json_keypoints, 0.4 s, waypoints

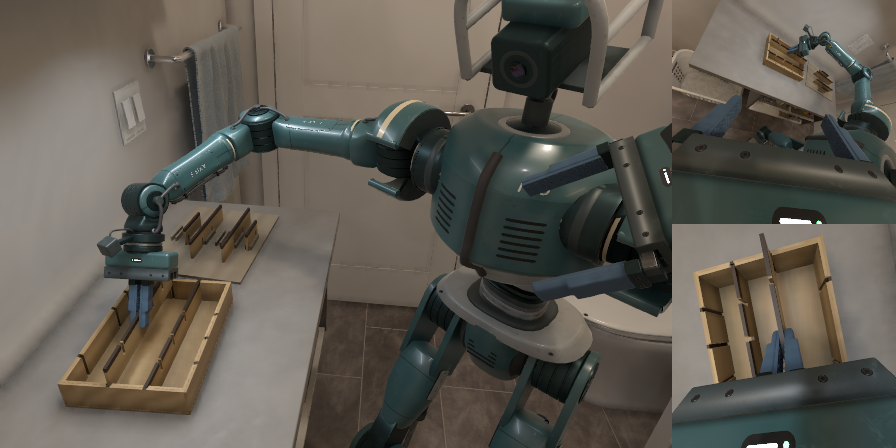R 524 -390 932, 35 34 -87, 69 -72 0, 4. L 314 156 1276, 27 -76 -59, -72 -57 41, 110. Base. Camera 725 300 1502, -60 -62 -50, -73 68 3
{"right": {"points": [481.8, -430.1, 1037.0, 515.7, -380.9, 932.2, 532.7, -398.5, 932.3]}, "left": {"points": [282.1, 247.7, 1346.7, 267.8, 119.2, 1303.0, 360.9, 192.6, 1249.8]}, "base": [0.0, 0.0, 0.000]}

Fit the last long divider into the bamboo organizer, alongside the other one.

{"right": {"points": [481.7, -430.7, 1009.0, 517.1, -383.0, 904.3, 531.3, -397.8, 904.3]}, "left": {"points": [282.0, 247.7, 1346.8, 267.7, 119.2, 1303.0, 360.9, 192.7, 1249.9]}, "base": [-0.1, 0.2, 0.000]}
